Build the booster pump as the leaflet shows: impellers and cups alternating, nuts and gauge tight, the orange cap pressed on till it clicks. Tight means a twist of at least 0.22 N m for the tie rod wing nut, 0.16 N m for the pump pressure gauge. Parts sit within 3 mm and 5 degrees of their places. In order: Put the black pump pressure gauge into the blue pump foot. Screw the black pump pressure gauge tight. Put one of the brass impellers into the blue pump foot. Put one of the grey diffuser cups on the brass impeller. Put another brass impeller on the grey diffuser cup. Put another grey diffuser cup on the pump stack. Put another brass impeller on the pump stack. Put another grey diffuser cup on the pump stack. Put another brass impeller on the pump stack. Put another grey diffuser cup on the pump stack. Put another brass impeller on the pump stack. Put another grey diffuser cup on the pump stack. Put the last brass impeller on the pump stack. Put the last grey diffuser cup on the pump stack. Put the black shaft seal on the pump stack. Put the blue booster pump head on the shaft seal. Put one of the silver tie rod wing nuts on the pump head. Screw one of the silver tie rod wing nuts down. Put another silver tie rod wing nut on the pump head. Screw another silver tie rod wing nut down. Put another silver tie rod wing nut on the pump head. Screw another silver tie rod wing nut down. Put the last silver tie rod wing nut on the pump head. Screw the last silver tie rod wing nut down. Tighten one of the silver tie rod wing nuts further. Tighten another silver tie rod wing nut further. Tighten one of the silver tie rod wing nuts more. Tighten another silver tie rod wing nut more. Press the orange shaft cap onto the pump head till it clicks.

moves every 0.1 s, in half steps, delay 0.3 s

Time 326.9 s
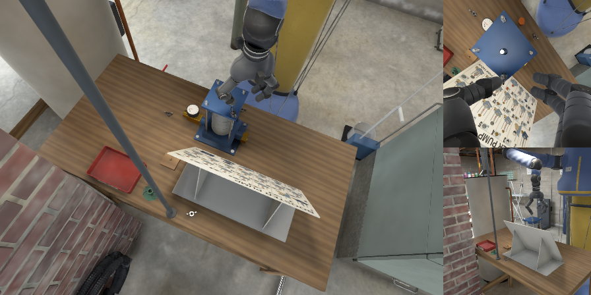C565 R523654360500600500594500534051t500462664i515536664m485536664e445526421

R405492543500558500500t500505500i500495500m500496500e429510576
R402504544500562500500t500507500m500496500e432514577
R407516542502564501500t500503499i500499499m500499499e439524571
R419534538502562501500t500507498i500496498m500496498e447540561
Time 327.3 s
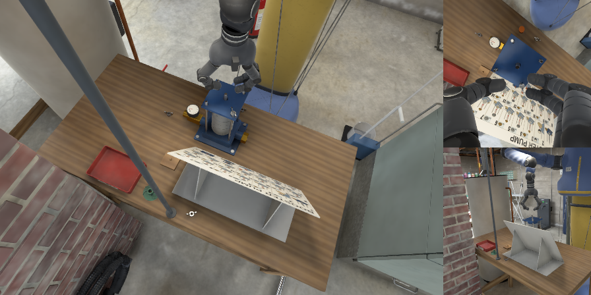C565 R509650366500600500600500506035t500469658i515526660m485526660e433524433

R428554533501562503500t500499500i500499500m500499500e455548551
R439574526501564503500t500502499i500496499m500496499e464558540
R448588523500564500500t500498501i500501501m500501501e471566532
R454598521500562500500t500500501e474572529
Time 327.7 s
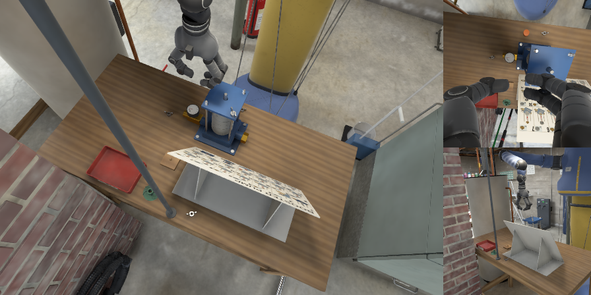C565 R488654375501600500591500459025t500475658i515523659m485523659e419529449

R456602520499562502500e481572523
R458604520499562502500e483574523
R460604521497562501500
R461600519497560501500
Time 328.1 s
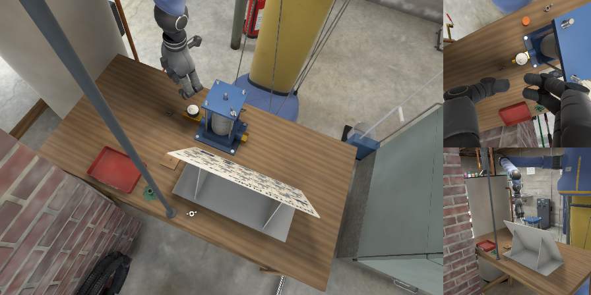C565 R475673380501600501561500421023t500475658i515521660m485522660e413543456

R461594517497558501500
R468576516497548501500
R475562514497538501500
R485540507497526501500
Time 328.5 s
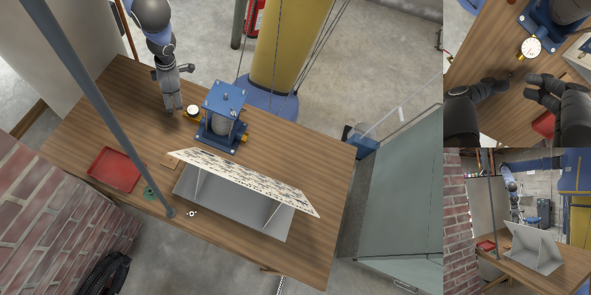C565 R465697384500600501518501402024t500476658i515522660m485522660e410559461

R494522504498514499500
R499506502500506500500
R501500503
hold
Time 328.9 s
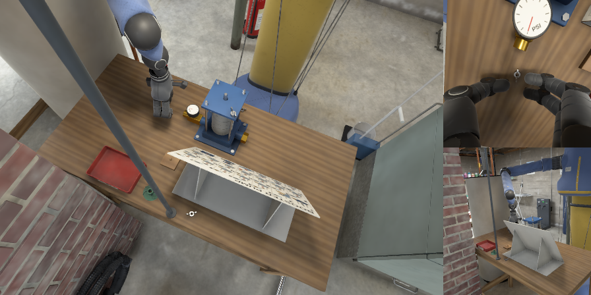C565 R459711387500600501487501401024t500476658i515522660m485522660e409570465

hold
R504504501
R504512501
R502526501497500501500
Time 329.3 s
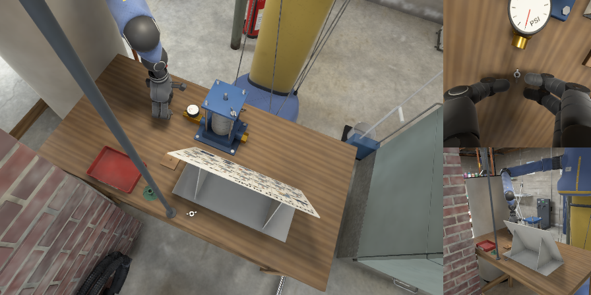C565 R458713387500600501485501401024t500476658i515522660m485522660e409571465

R502536501
R502542501
R502540501
R504530501
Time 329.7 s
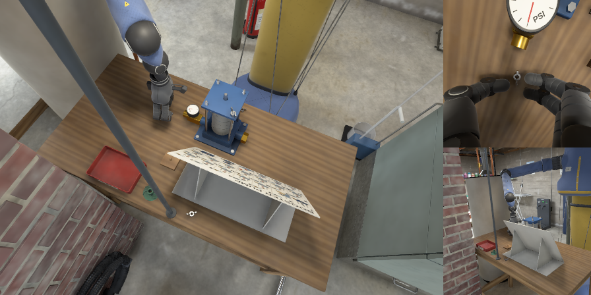C565 R459717387500600500485500401024t500476658i515522660m485522660e409573465

R504516501
R504504501
hold
R502502501
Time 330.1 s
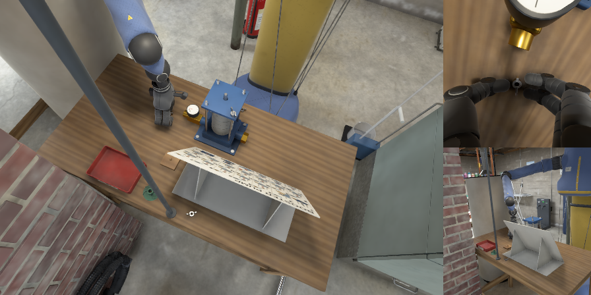C565 R459726387500600500485500401024t500476658i515522660m485522660e411578464

Rt500500501i500501501
Rt500504501i500497501m500497501
Rt500505501i500496501m500496501
Ri500495500m500496500
Rt500503500i500495500m500495500
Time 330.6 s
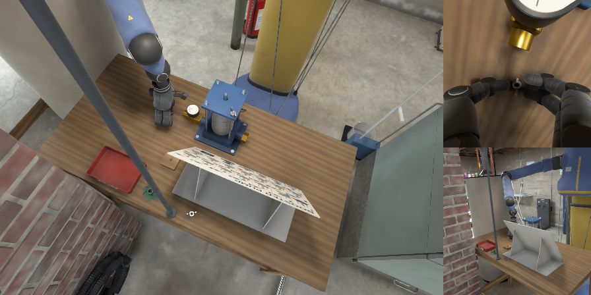C565 R459726387500600500485500401023t500476658i515522660m485522659e411579464

Rt500503500i500495500m500495500
Ri500496500
Rt500503501i500496501m500496501
Rt500503501i500496501m500496501
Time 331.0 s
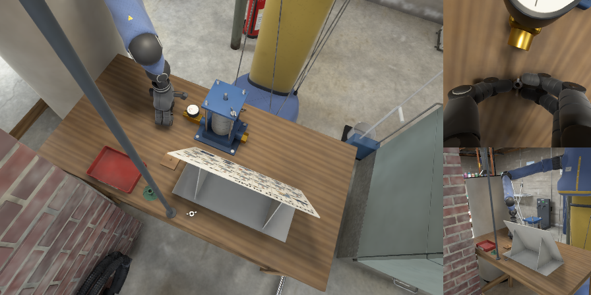C565 R459726387500600500485500401012t500481658i515516660m485516659e411579464

Rt500498500i500501500m500496500
Rt500500499i500499499m500500499
Rt500503498i500498498m500499498
Rt500506498i500496499m500498499
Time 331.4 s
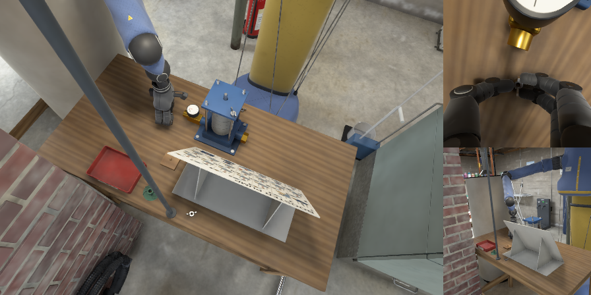C565 R459726387500600500485500401007t500483659i515513660m485513660e411579464

Ri500496499m500497499
R503500503
Ri500495499m500496499
R503492503
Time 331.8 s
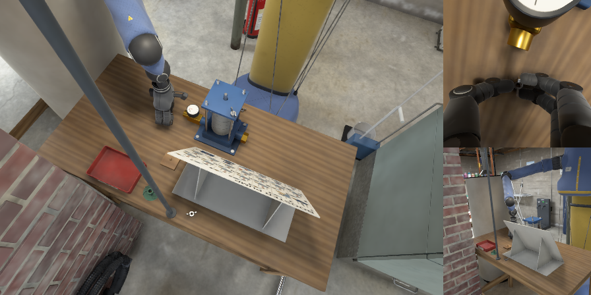C565 R459726387500600500485500401006t500484657i515513659m485513659e411579464

R504480501
R510456497499496502500
R515434493499492502500t500506497i500494497m500496498
R523412490500490500500e497454492
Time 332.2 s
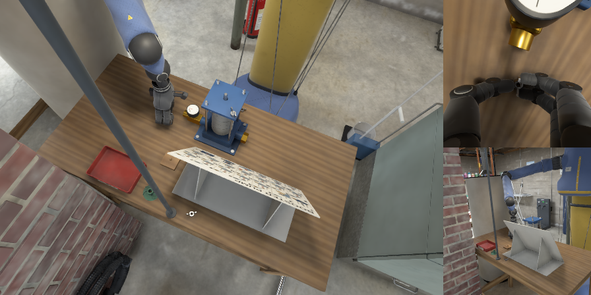C565 R459725387500600500485500401006t500484658i515513660m485512659e411579464

R530396483502486501500e500442483
R539386476502480501500e505440476
R547382473503476499500e507438475
R549380472503476499500e513438471
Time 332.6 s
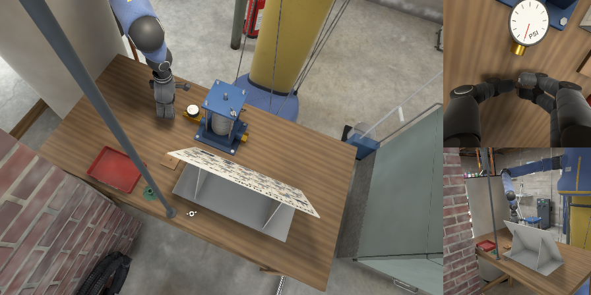C565 R462710385500600499491499400005t500484658i515513660m485512659e409572465

R551382472502476501500e515440465
R554388471502476501500e520440463
R556398470502476501500e523442462
R564416460502476501500e538424444
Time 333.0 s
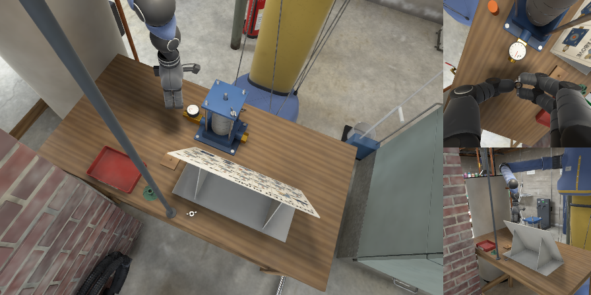C565 R472684379500600499508499400005t500484658i515513660m485512659e411558460

R571444459502478501500e549436433
R569470458502482501500e547468437
R561490463501484498500
R543500476501490498500
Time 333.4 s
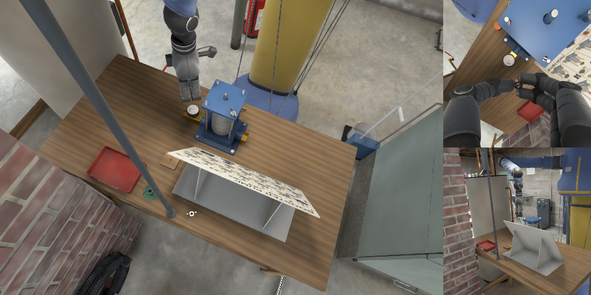C565 R484665371500600499526499404005t500484658i515513660m485512659e417543450

R528502487500494500500
R515500495
R507498498
hold
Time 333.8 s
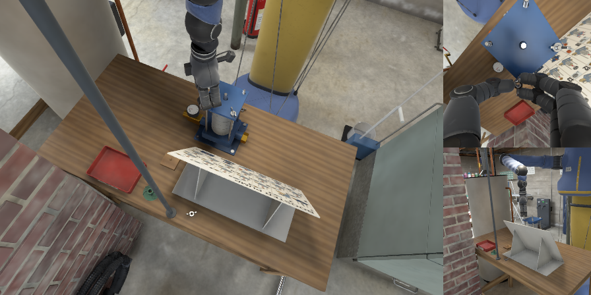C565 R495663364500600500536500407005t500484658i515513660m485512659e425539439

hold
hold
Rt500505498
R502498501
R500502500
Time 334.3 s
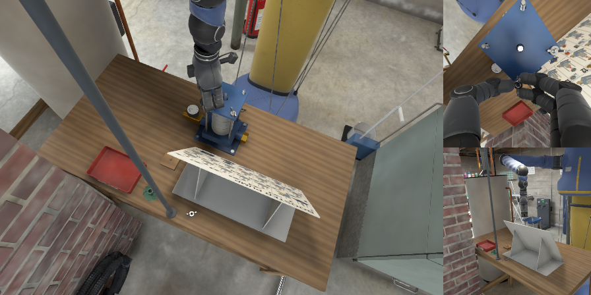C565 R496663364500600500537500407005t500484658i515513660m485512659e427539437

R500506500
R502506501
R502508501
R502508501
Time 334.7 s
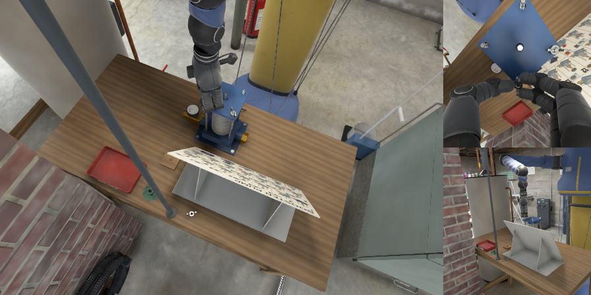C565 R496664363500600500537500407006t500484658i515513660m485512659e427539437

R504508501
R504508501
R502508501
R502506501
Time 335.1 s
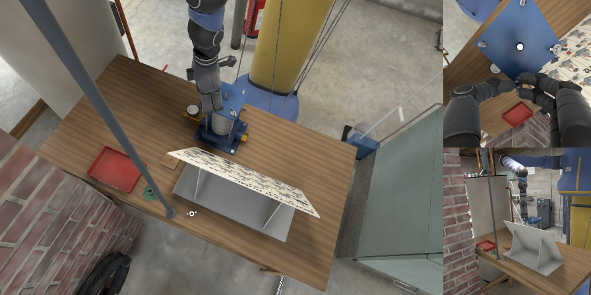C565 R496666363500600500537500407005t500484658i515512660m485512659e427541437

R504504501
R502496501
hold
hold
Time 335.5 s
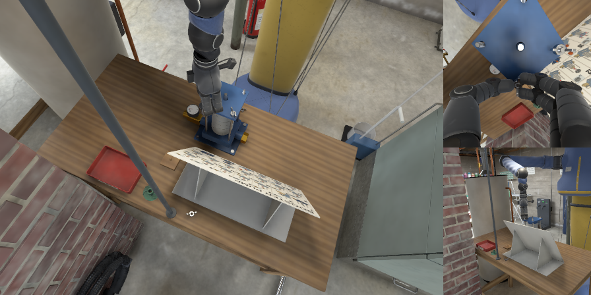C565 R496668363500600500537500407005t500484658i515512659m485512659e427542436

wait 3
Rt500504498i500496498m500498499
R503492499t500501500i500499500m500499500
R503484497t500499500i500501500m500501500
R506476496t500498500i500502500m500502500
R507474494t500497499i500504499m500504499e506480496
R508474495t500493500i500508500m500509500e508470495
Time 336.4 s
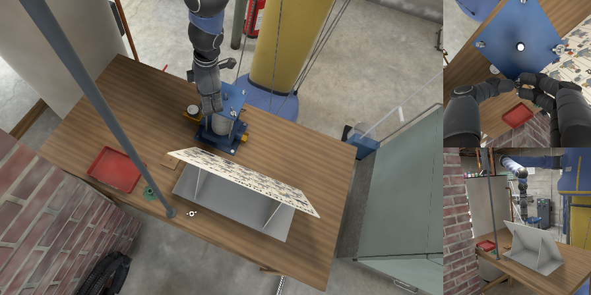C565 R496668363500600500537500407006t500483659i515513660m485512660e427542437

R508474495t500486500i500516500m500516500e511466493
R507476494t500483505i500522507m500522507e508470497
R505484493501500498500t500482513i500521516m500521516
R505494493t500483516i500515514m500515514
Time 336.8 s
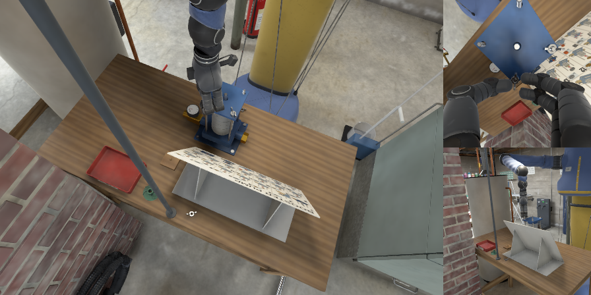C565 R496663362500600500537500407015t500479658i515517660m485516659e428537436

R505498493m500507508
R505498493i500506504m500507504
R507498494i500505503m500505503
R508498495
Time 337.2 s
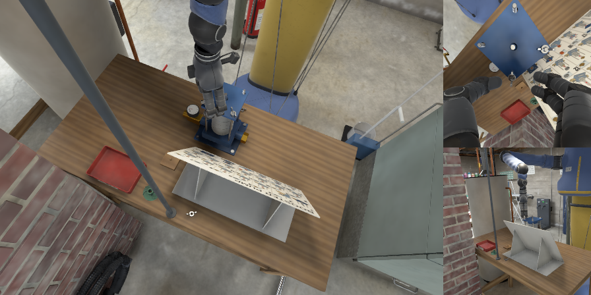C565 R497660360501600500537500407066t500454673i515543675m485543674e430533435

R506498496t500499500
R504500495
R507502494
R507502494
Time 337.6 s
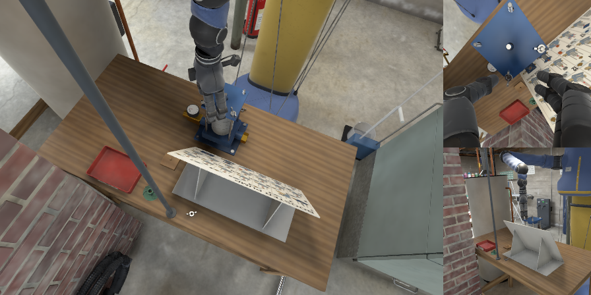C565 R498660358501600500537500407074t500451676i515549678m485548678e431533434

R507502494
R505502493
R505502493
R508502497
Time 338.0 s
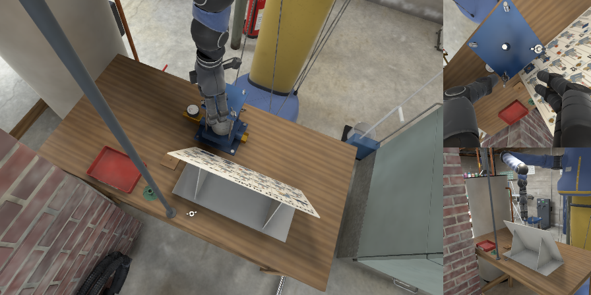C565 R499661357501600500537500407076t500450676i515549678m485548678e432534432

R518502498
R528500500
R533498493
R530498483e521502478
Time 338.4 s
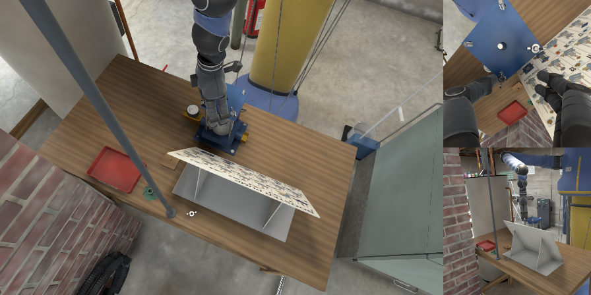C565 R499662355501600500537500407076t500450677i515549678m485548678e433535431

R520498475500500500500t500503500e524500477
R512498473
R502498473t500505500
R491496473t500506500
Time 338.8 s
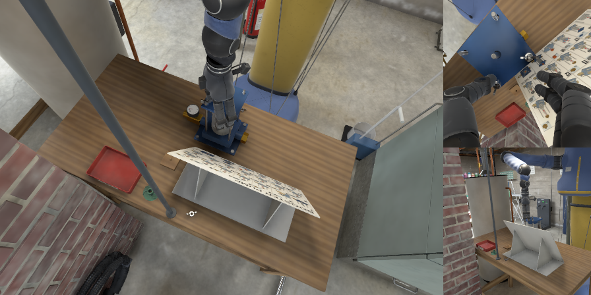C565 R505663353500600500537500407079t500447677i515549678m485548678e438535426

R482496478
R477498487
R474498496
R474498505
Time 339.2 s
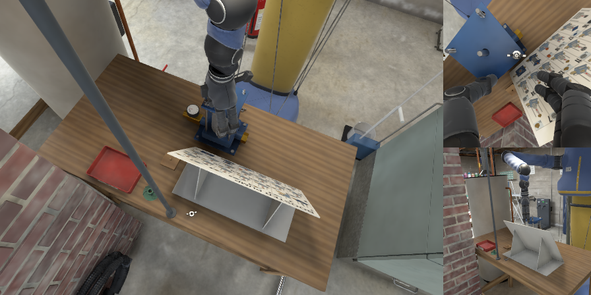C565 R504663347501600500536500407075t500451677i515549678m485548678e439535424

R477498515t500498500
R483498523t500497500
R491498529t500496500e485496516
R499498530t500495500
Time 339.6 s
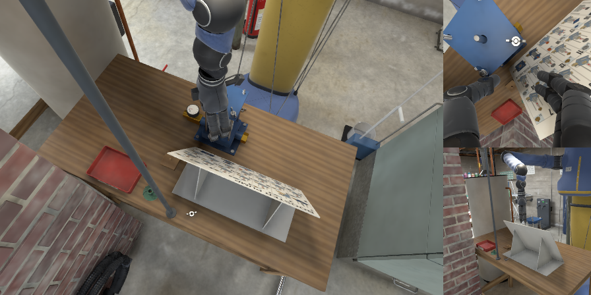C565 R499663346501600500537500407071t500455677i515549678m485548678e436536427

R510498530t500494500
R520496527t500493500
R531498520t500493500
R535498509
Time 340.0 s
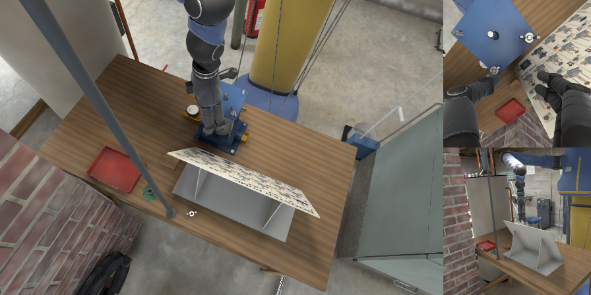C565 R496663351501600500537500407071t500455676i515549678m485548678e434534430

R537498499
R534496489
R529496481t500503501
R520498475t500504501
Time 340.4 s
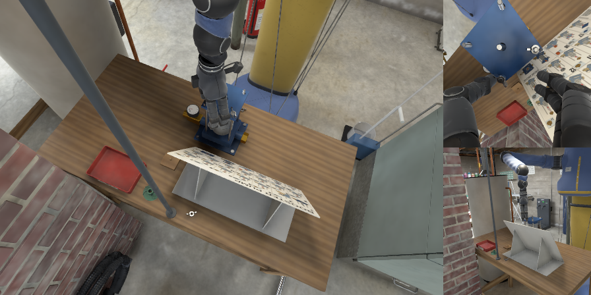C565 R501663355500600500537500407080t500446676i515549678m485548678e434535429

R511498472t500506500
R501496470t500508500e516500485
R489498472t500509500
R481498478t500507500
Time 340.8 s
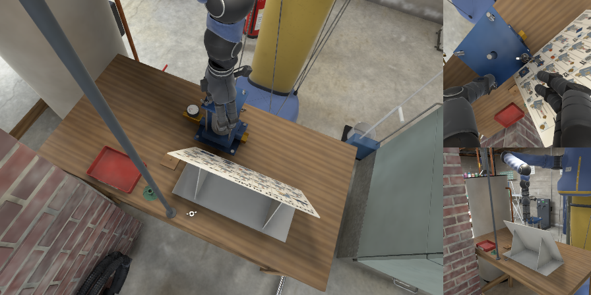C565 R505663352500600501537500407082t500443677i515549678m485548678e437536426

R475498488t500505500
R473498498
R475498510
R480496518t500498500
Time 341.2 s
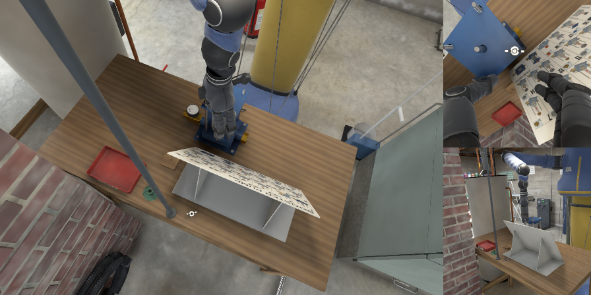C565 R503663346501600501536500407074t500451677i515549678m485548678e439535424

R486496525t500496500
R496498528t500495500
R504498529t500494500e489498511
R513498528t500493500
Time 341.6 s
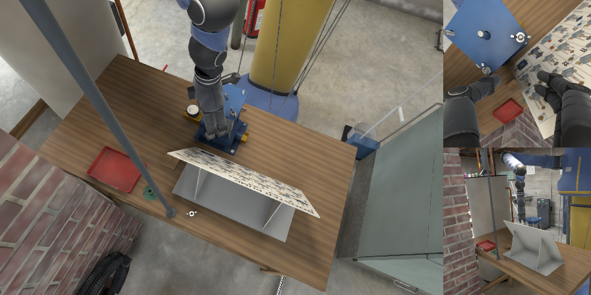C565 R497663348501600500537500407070t500456677i515549678m485548678e436535428

R525498524t500492500
R534498517
R537498505t500496500
R536498494t500499500
